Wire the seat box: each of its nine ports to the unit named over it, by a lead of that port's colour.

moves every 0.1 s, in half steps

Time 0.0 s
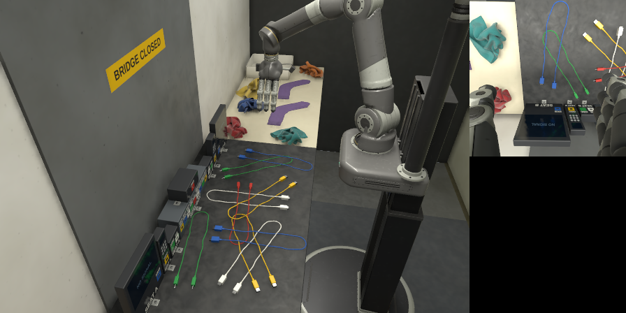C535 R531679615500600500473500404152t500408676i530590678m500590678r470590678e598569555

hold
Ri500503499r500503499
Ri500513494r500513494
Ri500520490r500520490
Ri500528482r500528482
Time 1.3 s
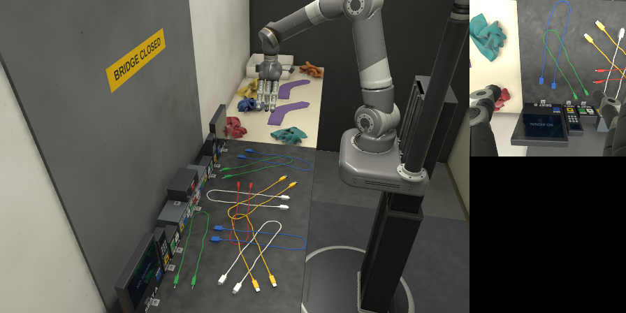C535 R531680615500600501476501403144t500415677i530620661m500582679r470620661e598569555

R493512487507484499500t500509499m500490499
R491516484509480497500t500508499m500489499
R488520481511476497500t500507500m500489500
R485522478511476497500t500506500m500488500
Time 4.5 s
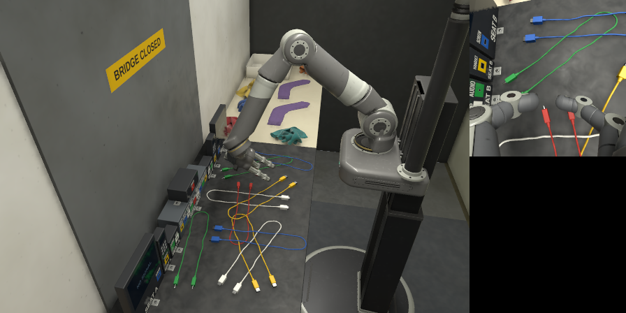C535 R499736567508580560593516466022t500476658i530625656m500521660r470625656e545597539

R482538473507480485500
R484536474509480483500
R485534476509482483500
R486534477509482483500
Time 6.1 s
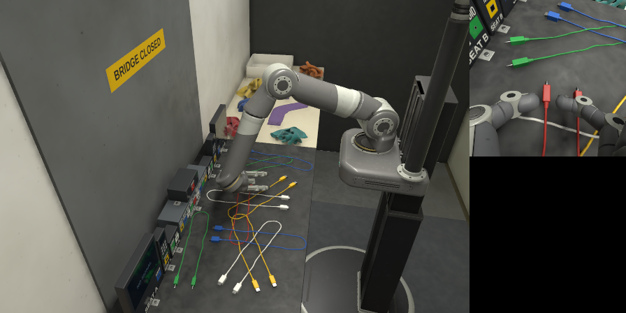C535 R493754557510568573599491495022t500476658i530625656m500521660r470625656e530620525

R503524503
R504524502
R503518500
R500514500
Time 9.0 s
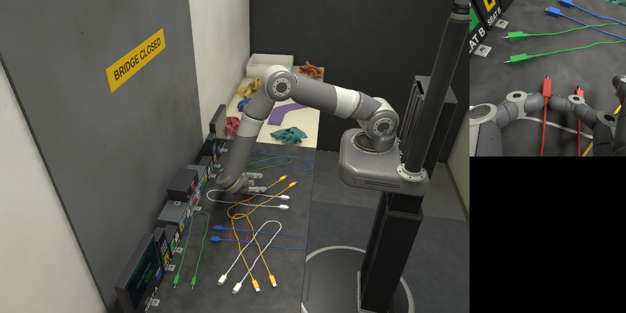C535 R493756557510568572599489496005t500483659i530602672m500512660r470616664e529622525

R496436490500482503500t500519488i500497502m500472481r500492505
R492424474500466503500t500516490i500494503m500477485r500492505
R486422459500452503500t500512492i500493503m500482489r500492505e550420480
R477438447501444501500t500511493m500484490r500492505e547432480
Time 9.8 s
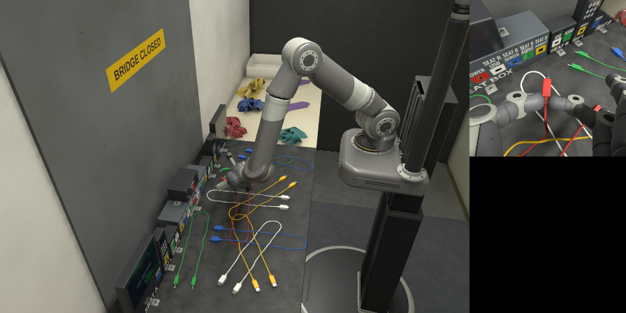C535 R482735538458568560577493563005t500483659i530594676m500511660r470597675e545597516

R454516439497442503500t500521485m500469477
R450524448497442503500t500522484m500468475e490510512
R452532460497446503500e480520525
R455536473496454501500e475526529
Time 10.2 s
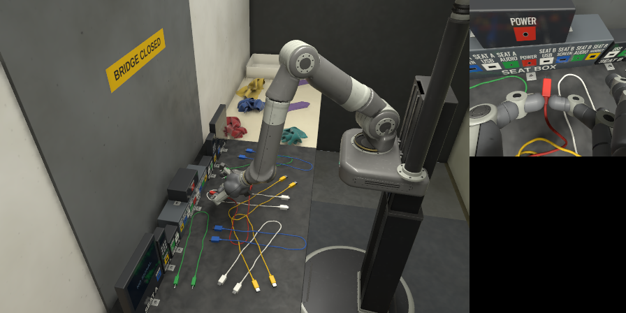C535 R470741524434568532540495591005t500483659i530594676m500511660r470595676e543600517

R461536485497464500500e474530533
R469534493499476501500
R474530502499486501500
R483518505499494501500
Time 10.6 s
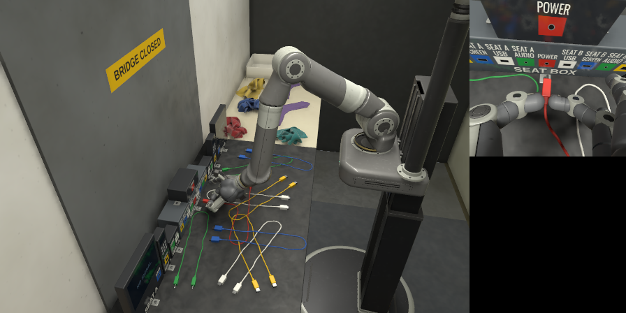C535 R464748523430568521525496597005t500483659i530594676m500511660r470595676e538606522

R491506503t500521485m500470477r500499500
R499500501t500519487i500499501m500473480
Rt500516490i500495502m500477485r500495502
Rt500512492m500482489r500495502
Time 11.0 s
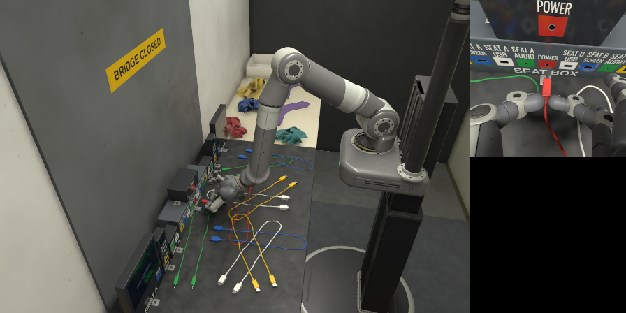C535 R463749523430568520524496597005t500483659i530592678m500511661r470592677e537607523

Rt500511493i500498501m500484490r500498501
Ri500511495r500511495
Ri500520490r500520490
Ri500520489r500520489
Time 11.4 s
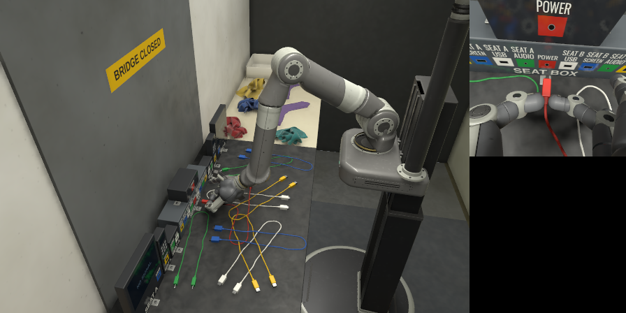C535 R463749523430568520525496597005t500483659i530604672m500511661r470604672e537607523

Ri500519488r500519488
Ri500518486r500517487
Ri500514488r500514490
Rr500510492
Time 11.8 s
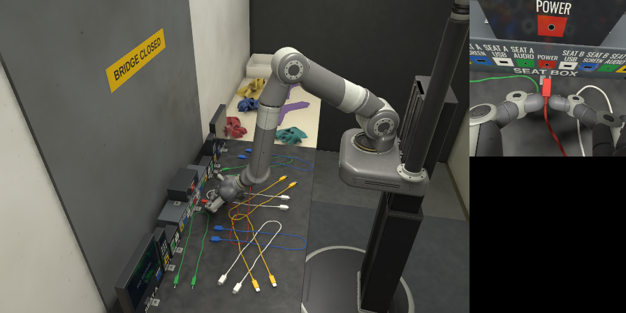C535 R463749523430568520525496597005t500483659i530623658m500511661r470623658e537607523

Rr500505496
hold
hold
R499510501497496500500e492512552
R494512503493494501500e486524607
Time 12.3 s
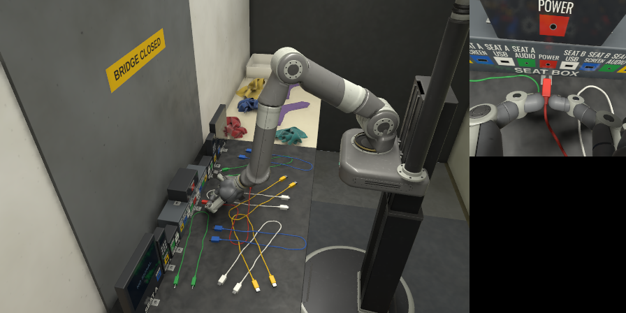C535 R463749522430568519523497597005t500483659i530626655m500511661r470626656e536608528

R483500508490496504500e494528627
R477490508493496504500e502520595
R480494505e503510544
R484498501
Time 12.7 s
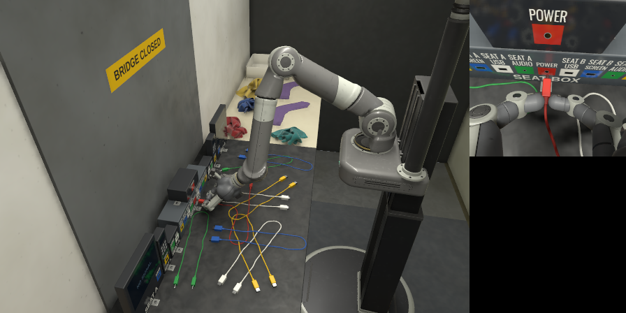C535 R459749524428568515521502598005t500483659i530626655m500511661r470626655e536612546

R487500501
R493500504
R496500501
R496500501
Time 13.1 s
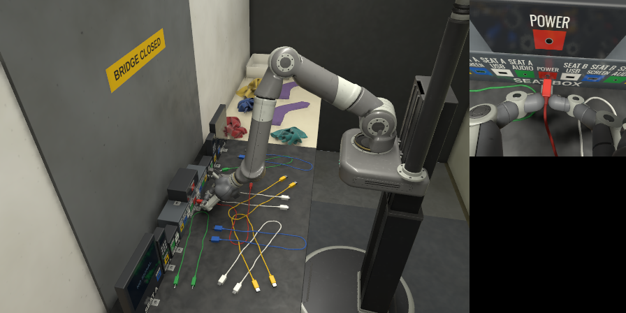C535 R458749524428568514521502598005t500483659i530626655m500511661r470626655e535613546

hold
hold
R491500503
R487498504
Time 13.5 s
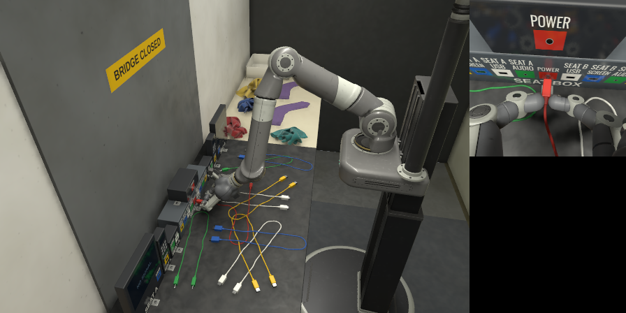C535 R458749524428568514521502598005t500483659i530626655m500511660r470626655e535613546

R483498505
R480500508
R477500508
R473500509499502501500
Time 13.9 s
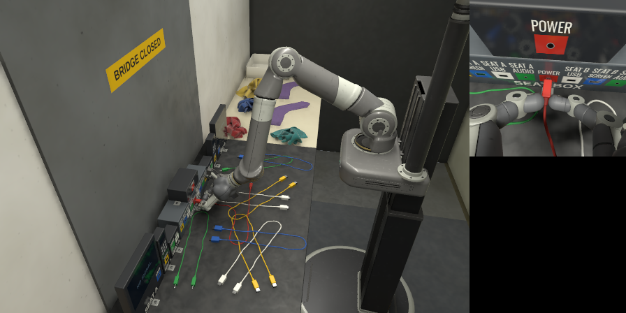C535 R456749524428568514520502598005t500483659i530626655m500512660r470626655e535613546

R476502509
hold
R480500508
hold
hold
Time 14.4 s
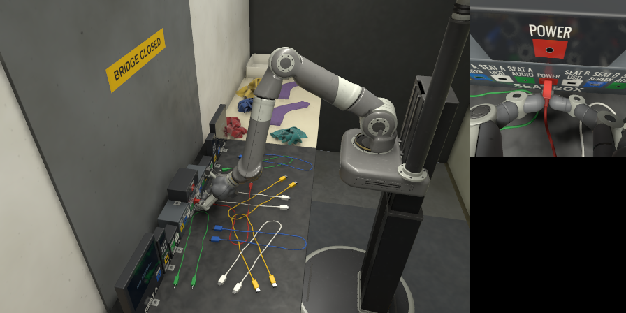C535 R455749524428568513521503598006t500483658i530626655m500512660r470626655e535613547

R491500505t500506498m500491496
R503500503t500500501m500499500
R507500502t500498500m500501500
R511500500t500497500m500503500
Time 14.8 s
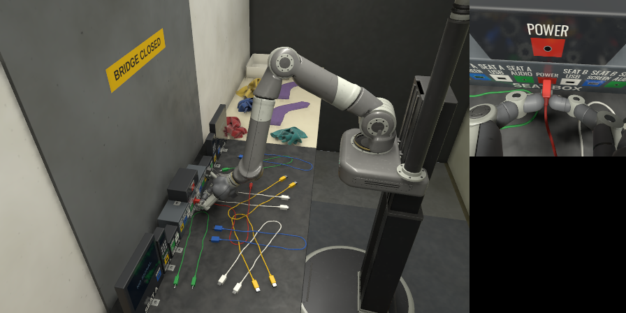C535 R456749525428568514521503598007t500482659i530626655m500512660r470626655e535613546

R511498497t500496499m500505500
R510494496t500492499m500510500
R510484496i500499501m500510500r500499501
R511476495501500499500
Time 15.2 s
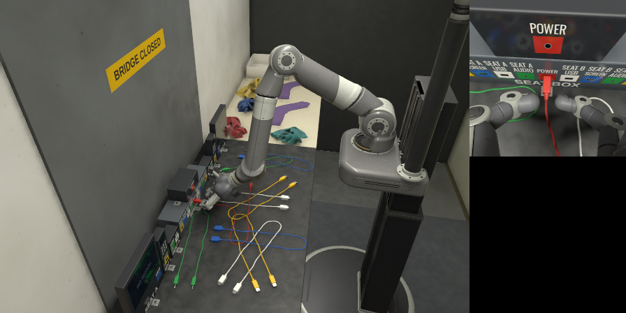C535 R458746524428568514521502598023t500475658i530625655m500522660r470626656e536611546

R517472489510504496500e511472471
R523472478520508495500i500500501r500499501e506474445
R534480454530510494500i500500501e499486415
R543490432534510492500e495500387
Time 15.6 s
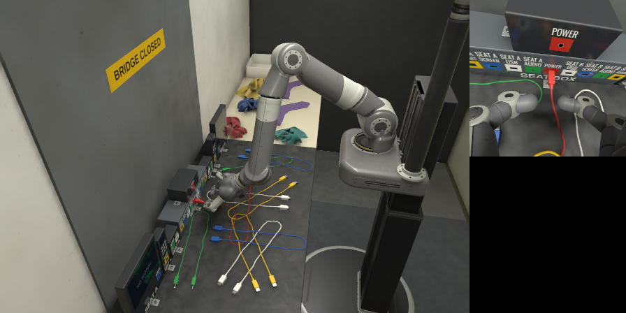C535 R465741517431567529526485595027t500474657i530626656m500524660r470625657e538606535

R549506412526506492500e492512395
R552524401510500496500
R543540418492492500500
R530544441479484504500
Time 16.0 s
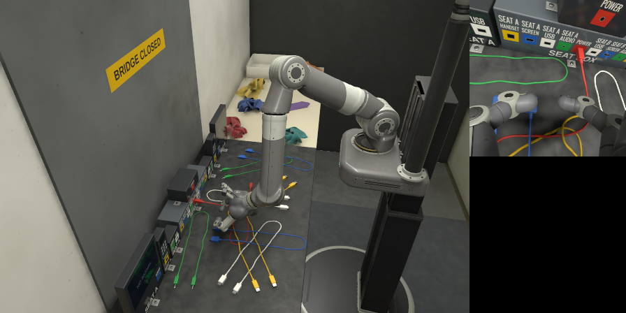C535 R475747498432567529523483596027t500474657i530625657m500524660r470625657e536610517

R516540468477486505500
R507530487483492502500
R503518494490494501500
hold
